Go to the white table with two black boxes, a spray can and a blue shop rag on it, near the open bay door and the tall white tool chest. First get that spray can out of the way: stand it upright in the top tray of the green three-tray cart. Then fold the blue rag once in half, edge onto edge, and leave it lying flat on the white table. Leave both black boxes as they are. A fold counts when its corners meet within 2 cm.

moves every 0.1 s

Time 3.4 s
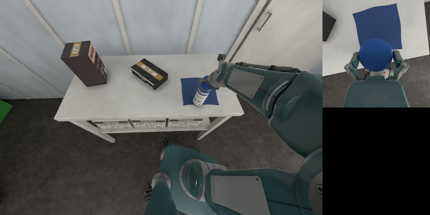C561 R557606346507582557599500487070

R500501499
hold
R501498499500500500460
R501498499500500500460
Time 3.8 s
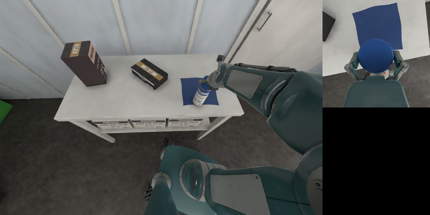C561 R556607346507582557599500487070

R501499499500500500460
R500499499500500500460
R500499499500500500490
R501499499500499500490
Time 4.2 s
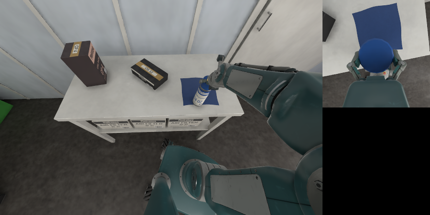C561 R556607347508582557599500487064

R501499499500499500490
hold
hold
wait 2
R501491499
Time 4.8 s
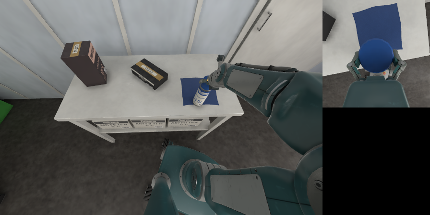C561 R556607346507582557599500488064

R501480499
R501467500
R502458499
R505454498501501500500
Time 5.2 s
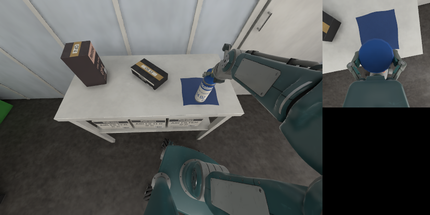C561 R557593346507582557599500488064

R510454498501503500500
R516453496500505500500
R521453494500506500500
R524453494501507500500
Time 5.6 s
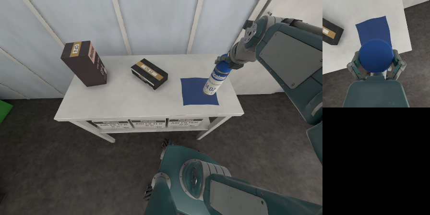C561 R564573344511582556598500480064

R526454494501507500500
R526454493500507500500
R526453493500508499500
R526454494500508499500
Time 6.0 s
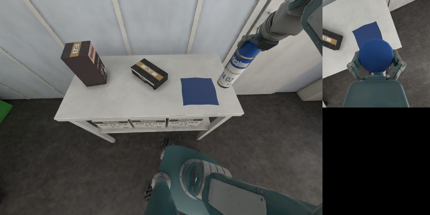C561 R575553342518582554595500469064

R526454494501507500500
R525456494501507500500
R522460494500506500500
R517470496500505500500
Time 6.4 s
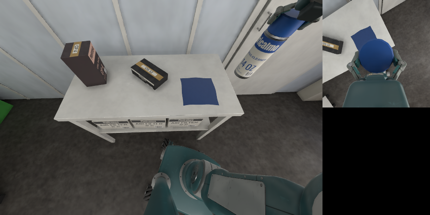C561 R585536340522582552592501460064

R511479497
R506489498501501499500
R502495498
hold
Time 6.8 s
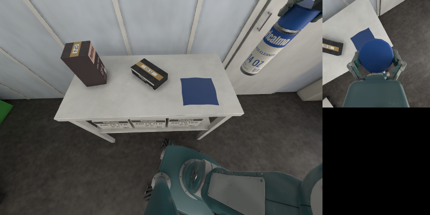C561 R587533339524582552591500458064

hold
hold
R500497498
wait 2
R500497498
B498502501
B495504503
B491508505
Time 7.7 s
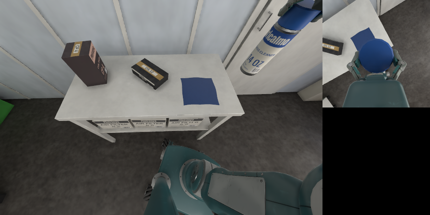C561 R587533339524582552591500459064

B488511506
B484514508
B481517510
B477520512
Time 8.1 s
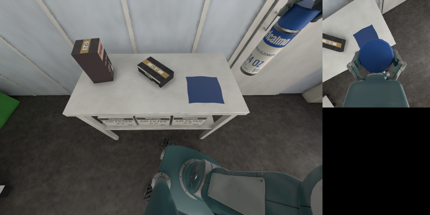C561 R587533339524582552591500459064

B474522514
B471525516
B468527517
B465530519
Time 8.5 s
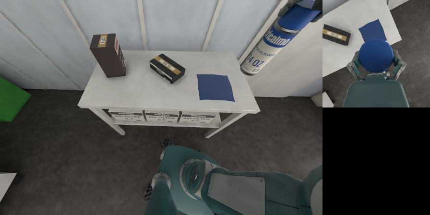C561 R587533339524582552591500459064

B462532520
B460534522
B457536523
B454539524
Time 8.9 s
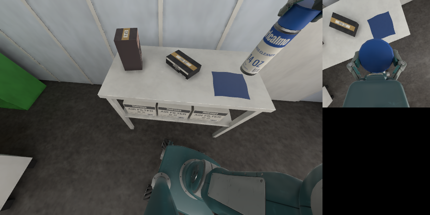C561 R587533339524582552591500459064

B452541525
B451542526
B449542527
B447543528
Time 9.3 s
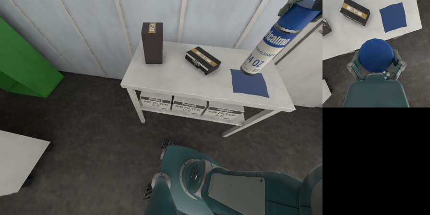C561 R587533339524582552591500458064

B446545529
B446546529
B445547529
B444547530
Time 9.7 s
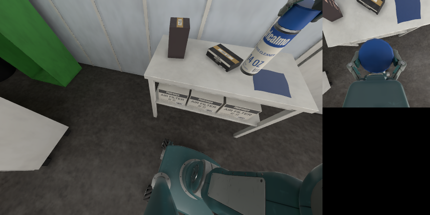C561 R587533339524582552591500458064

B443548531
B443548530
B443547530
B444546530
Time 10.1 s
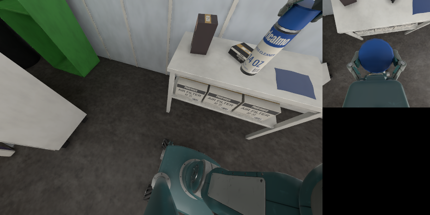C561 R587533339524582552591500458064

B445546530
B445546529
B446545528
B448544528
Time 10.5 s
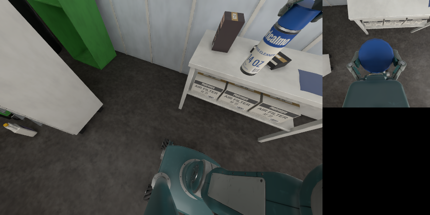C561 R587533339524582552591500458064

B450543527
B451542526
B452540525
B454538524
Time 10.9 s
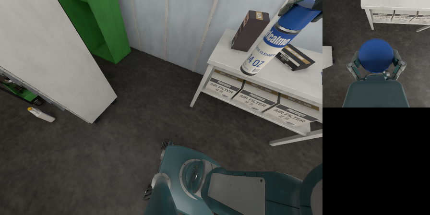C561 R587532339524582552591500458064

B457536523
B460534522
B463532520
B465530519
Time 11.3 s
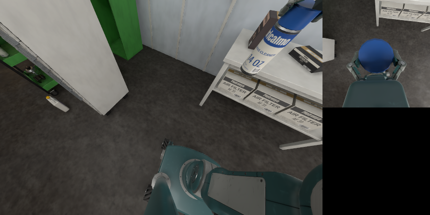C561 R587532339524582552591500458064

B468528517
B471525515
B475522514
B478519512
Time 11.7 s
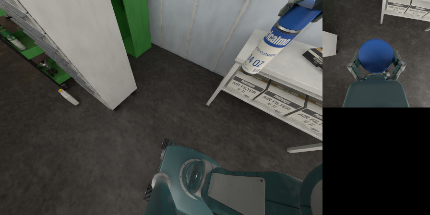C561 R588532339524582552591500458064

B481516510
B484513508
B488511507
B492508505
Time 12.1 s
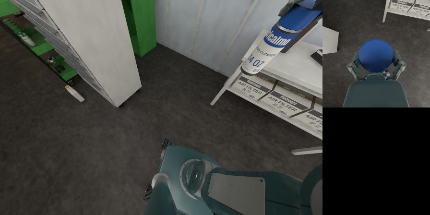C561 R588532339524582552591500458064

B495504503
B498502501
B500503501
B501507502
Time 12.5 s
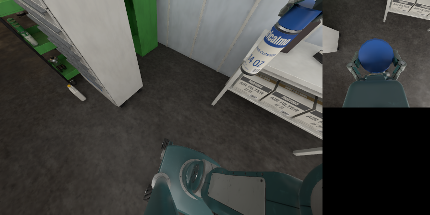C561 R588533339524582552591500458064

B500512504
B500517506
B500521508
B500525509
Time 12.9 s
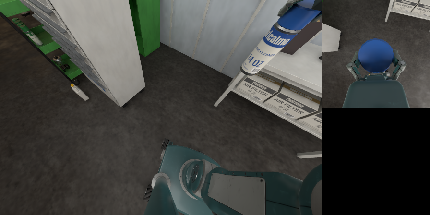C561 R587533339524582552591500459064

B500529510
B500533512
B499536514
B499540515
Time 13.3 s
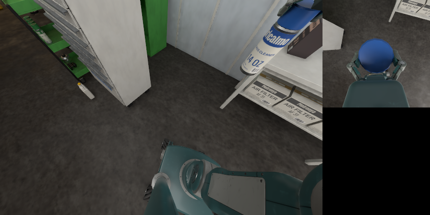C561 R587533339524582552591500459064

B499544516
B500548518
B500552519
B499555520
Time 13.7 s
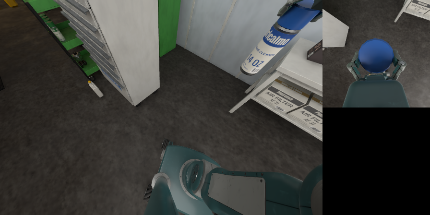C561 R587533339524582552591500459064

B499557521
B499560522
B499562523
B498565524
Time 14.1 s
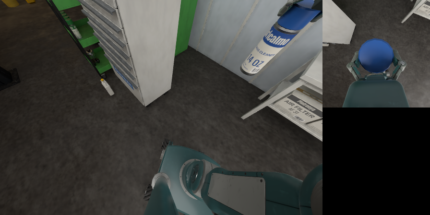C561 R587533339524582552591500459064

B498567525
B498569525
B499570526
B499572527
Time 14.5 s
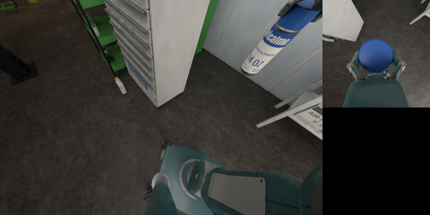C561 R587533339524582552591500459064

B498573527
B498573527
B498573527
B499574527
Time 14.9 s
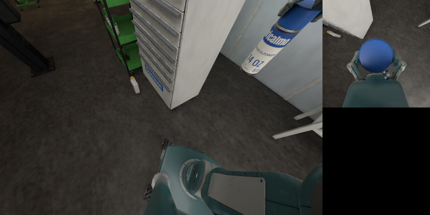C561 R587533339524582552591500458064

B499574527
B498574527
B498574527
B498573527
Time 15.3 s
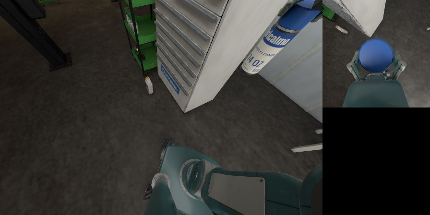C561 R587533339524582552591500459064

B499571526
B498570526
B498569526
B499567525
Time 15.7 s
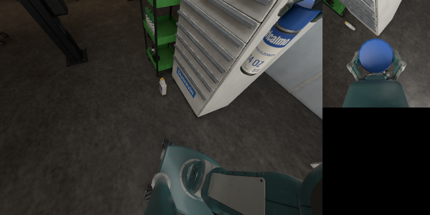C561 R587533339524582552591500458064

B499564524
B499562523
B499560522
B499557521
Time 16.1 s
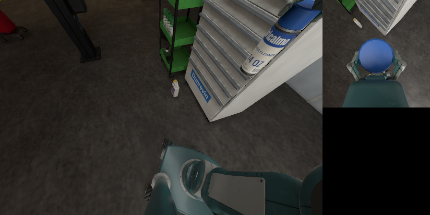C561 R587533339524582552591500458064

B499555520
B499551518
B499547517
B499544517
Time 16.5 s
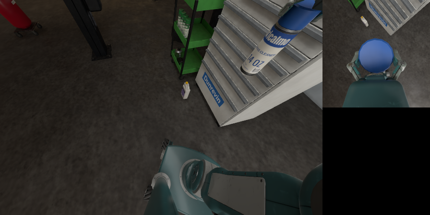C561 R587532339524582552591500458064

B500541515
B500537513
B500533512
B500528511
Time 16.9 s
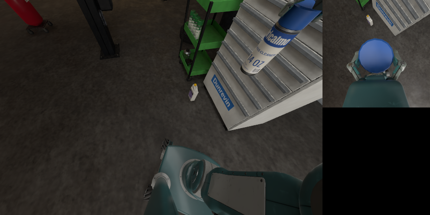C561 R588532339524582552591500458064

B500524509
B500520507
B500516506
B500512505
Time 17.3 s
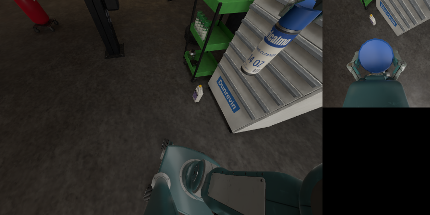C561 R588532339524582552591500458064

B500507503
hold
B501501499
B503503498
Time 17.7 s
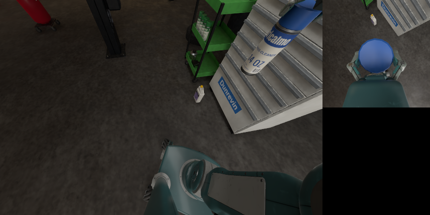C561 R588533339524582552591500458064

B505506497
B508510496
B511512494
B513514493
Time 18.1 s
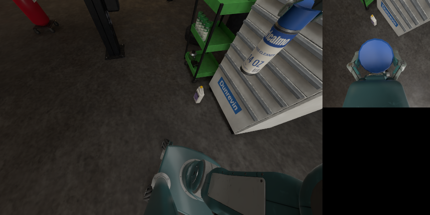C561 R587533339524582552591500459064

B515516492
B517518491
B519520489
B521523488
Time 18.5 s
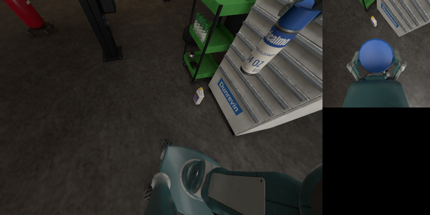C561 R587533339524582552591500459064

B524525487
B526527486
B528529485
B530532484
